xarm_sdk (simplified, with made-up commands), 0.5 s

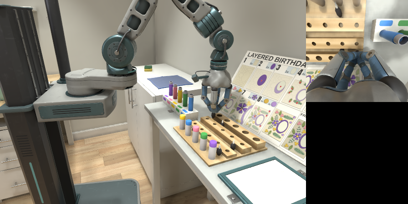R 572 -106 71, 0 0 -100, 52 86 0, 0, tips 0 -7 158, 8 0 158, 0 9 158, -7 0 158. Base. Camera 255 -813 406, 9 92 -38, 99 -11 -3
arm.set_servo_cartesian([571.8, -106.3, 70.6, 180.0, 0.2, 148.8])
arm.set_gripper_position(0)
arm.move_thumb(0.0, -7.2, 158.2)
arm.move_index(8.3, 0.0, 157.6)
arm.move_middle(0.0, 8.7, 158.4)
arm.move_ring(-7.5, 0.0, 158.1)
base.move(0.0, 0.0, 0.0)

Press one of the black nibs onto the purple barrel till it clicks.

arm.set_servo_cartesian([546.1, -56.2, 141.2, 180.0, 0.1, 148.8])
arm.move_thumb(0.0, 5.9, 150.7)
arm.move_index(-8.9, 0.0, 146.9)
arm.move_middle(0.0, -10.3, 147.1)
arm.move_ring(10.1, 0.0, 147.6)
base.move(0.1, 0.0, 0.0)
